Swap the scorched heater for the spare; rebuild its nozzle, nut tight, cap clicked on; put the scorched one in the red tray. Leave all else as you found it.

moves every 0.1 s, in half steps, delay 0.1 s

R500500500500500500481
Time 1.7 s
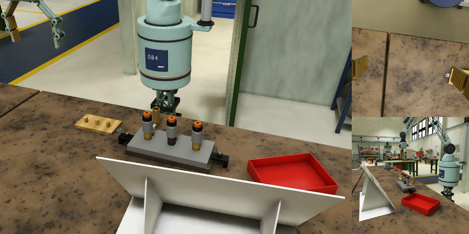C533 R374595520500600500595500468176e427422577

R510500493
R524500484500502500462
R548502468500504500500
R570502454500510500460
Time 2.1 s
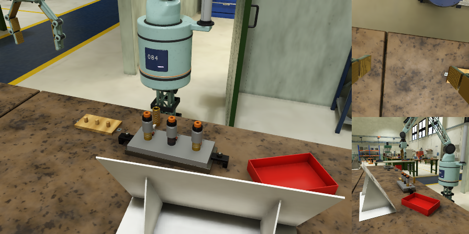C533 R379595517500600500594500467151e429422575

R584504445500518500468
R590504442500526500463
R587504442499532499500
R584504442497534497473
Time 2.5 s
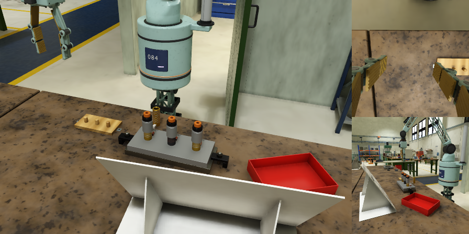C533 R397596505499600501587502451099e439421569

R583504444497536497500
R584506445499536496471
R584506445499536496500
R583506444497536497473
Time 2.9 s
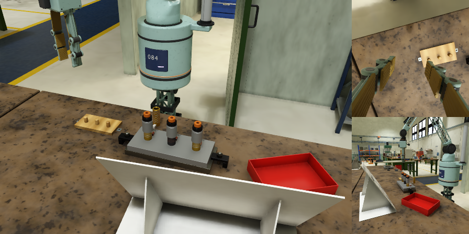C533 R412597495499600501573502432064e446422563

R583504444497538497500
R583504444497538497500
R581506445497536497500
R583506447497536497500
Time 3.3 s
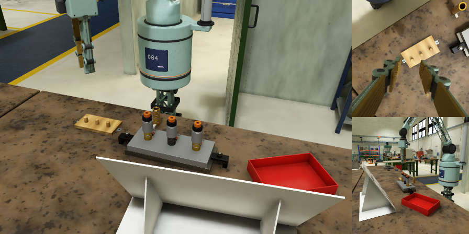C533 R431598482498600501549502413044e457425555

R584506445499536496500
R584506445499536496500
R583506444497536497500
R581506445497538497500
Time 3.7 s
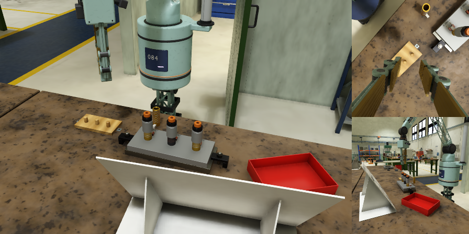C533 R447599471499600501528502404044e464427549

R581506445497538497500
R583508444497536497500
R583506444497536497500
R581508445497536497500
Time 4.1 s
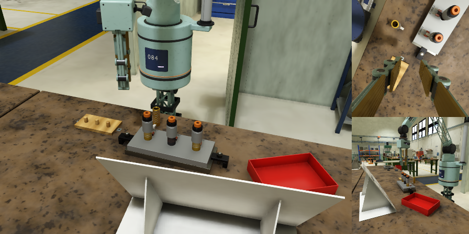C533 R464600460499600501500501400044e473431542

R584508442497534497500
R588510441497532497500
R588512441497528497500
R583512444497520497500
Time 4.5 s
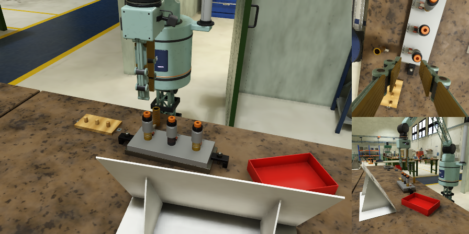C533 R484603446499600501473501404044e485438532

R569512455497510497500
R549512467497504497500
R527508481
hold
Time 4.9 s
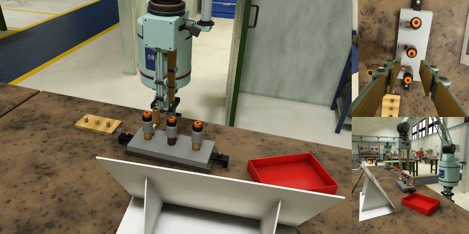C533 R495605439499600501468501405044e491443527

hold
hold
hold
R507514499499500499497
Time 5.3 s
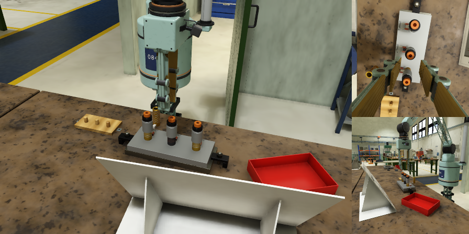C533 R495605439500600500468500405044e491443527

R514528497
R517544497
R513550498
R506544500
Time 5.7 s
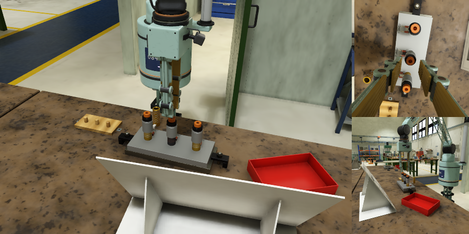C533 R498613438500600500468500405041e493447523

R501532499
R500516500
R500506500
hold
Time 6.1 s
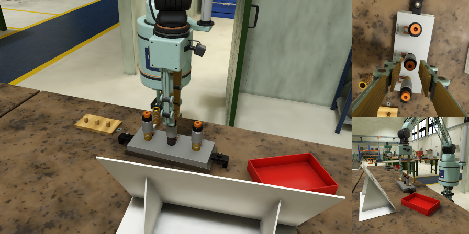C533 R499617438500600500468500405041e493449521

R499498501500500500460
hold
R500500500
hold
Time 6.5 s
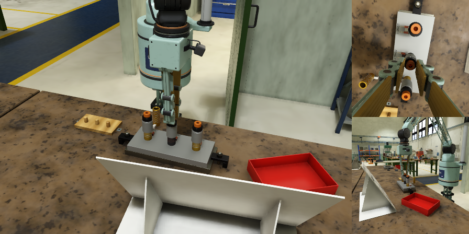C533 R498617438500600500468500405020e493449521

hold
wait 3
R500488500
R500474500
R501460504
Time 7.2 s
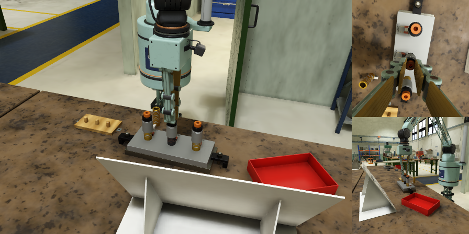C533 R498616438500600500468500405020e493448523

R502464513
R505484535501502501500
R508506558500506500500
R511538575500510500500
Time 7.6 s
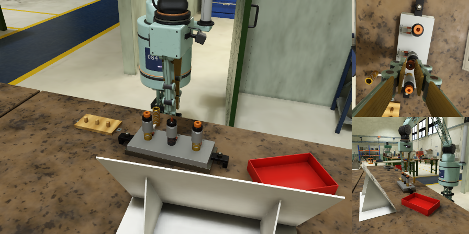C533 R499610443500600500467500405020e493442528

R511558580501514501500
R511578575503516500500
R511588566503514500500
R506596551501514499500
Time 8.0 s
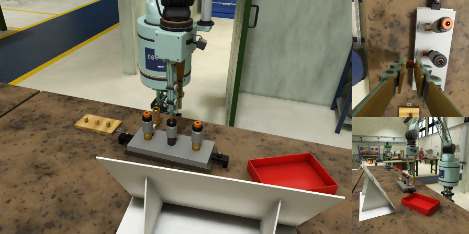C533 R501624459500600499458499409020e496444527

R503598537501514499500
R502588521
R502572510500504500500
R500546503
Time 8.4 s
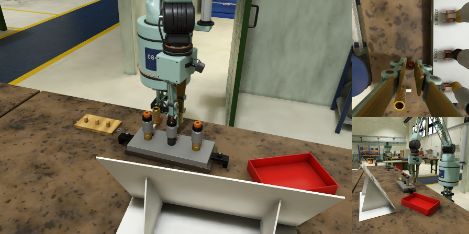C533 R502643466500600500451500413020e497454517

R500530500500500500522
R500514500500500500500
hold
hold
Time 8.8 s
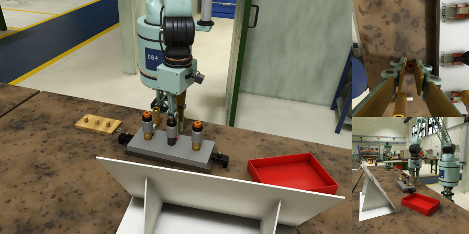C533 R502649466500600500450500413025e498457515

hold
hold
hold
hold
R500482500
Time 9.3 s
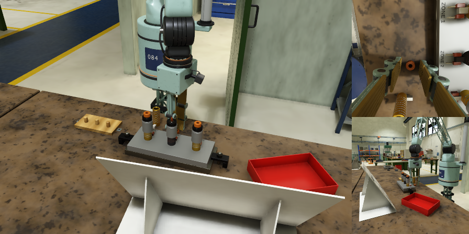C533 R502649466500600500450500413042e498457515

R500462500500500500503
R500434497500502500500
R499416493500506500500
R497402483500510500500
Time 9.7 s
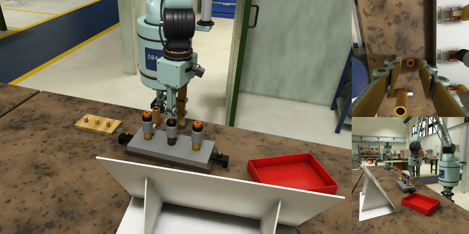C533 R502639465500600500450500414045e497448522

R497400475501512499500
R495406459503514500500
R492414445503514500500
R491430427501514501500
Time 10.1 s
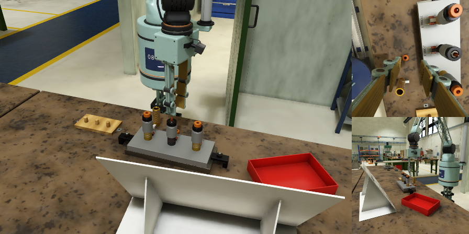C533 R501618459500600499442500419045e495439531

R489452414501512501500
R489482414500510500500
R491510427500506500500
R494536452497504500500
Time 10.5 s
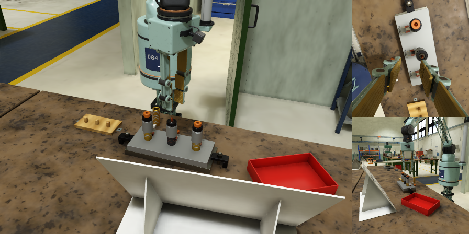C533 R499610443500600501435501424045e493445526

R497550477497502500500
R500546494
R500536497
R500520500
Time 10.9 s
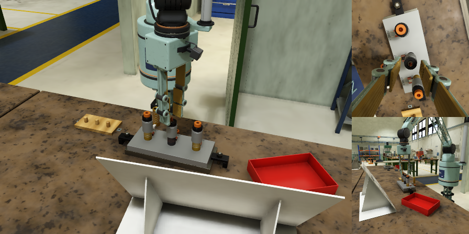C533 R498619438500600501435501424045e493451520

hold
hold
R500500500500500500460
R500500500500500500460
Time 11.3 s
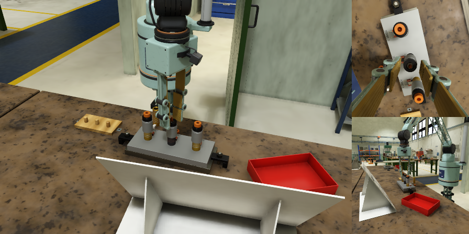C533 R498620438500600500435500424045e493451520

R500502500500500500460
R500500500500500500460
R500500500500500500468
hold
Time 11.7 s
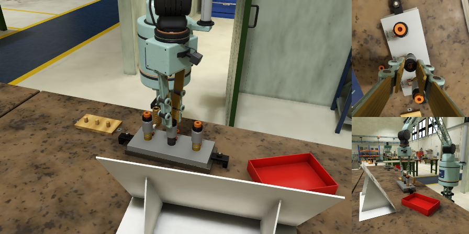C533 R498620438500600500435500424027e493451520

hold
hold
R501500499500466500500
R501500499500432500500
R501500499500416500500
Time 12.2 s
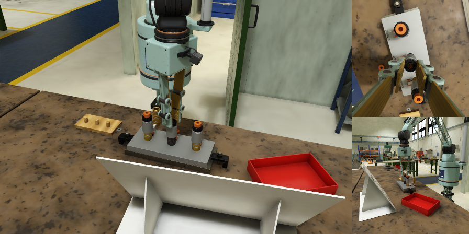C533 R498620438500600500448500415027e493451520

R500500500500416500500
R500500500500416500500
R500500500500416500500
R500500500500416500500
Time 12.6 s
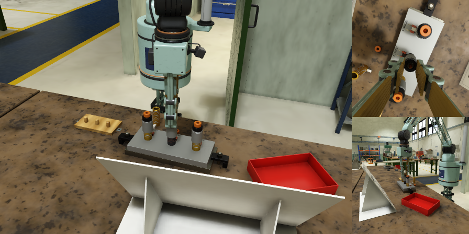C533 R498620438500600500507500400027e493451520

R501500501500418500500
R501500501500418500500
R501500501500416500500
R501500501500416500500
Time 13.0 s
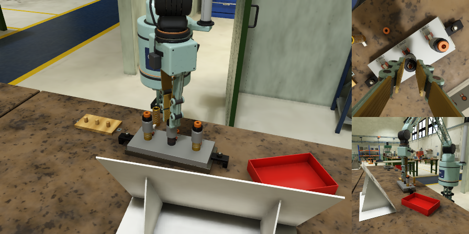C533 R498620438500600500563500422027e493451520

R500500503500416500500
R500500503500416500500
R500500503500416500500
R500500503500418500500
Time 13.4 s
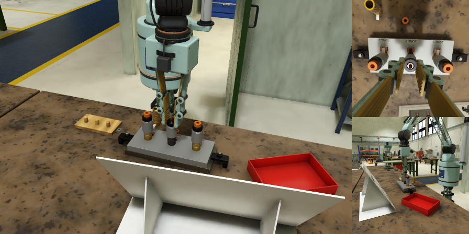C533 R499620438500600500596500473027e493451520

R500500503500418500500
R499500501500418500500
R499500501500416500500
R499500501500416500500
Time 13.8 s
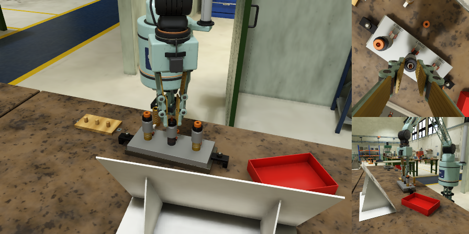C533 R499620438500600500594500533027e493451520

R499500501500416500500
R499500501500418500500
R499500501500418500500
R499500501501416501500
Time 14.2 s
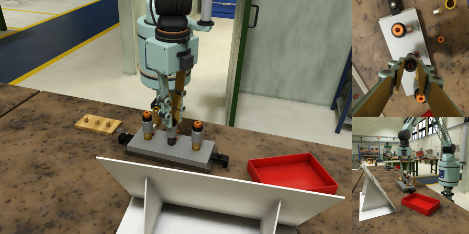C533 R499620438500600500558500581027e493450520

R497500500501416501500
R497500500500416500500
R497500500500418500500
R497500500500418500500
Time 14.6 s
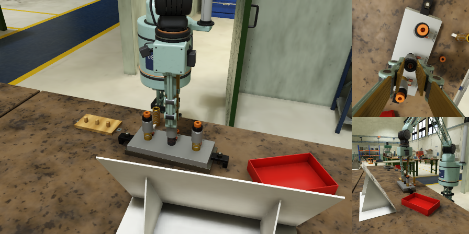C533 R499620438500600500508500600027e493451520

R497500500500416500500
R497500500500416500500
R497500500499418501500
R497500500499418501500
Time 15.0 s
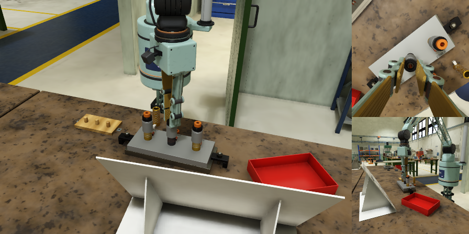C533 R499620438501600500443500582027e493450520

R499500499500416500500
R499500499500426500500
R499500499499442501500
R499500499499464501511
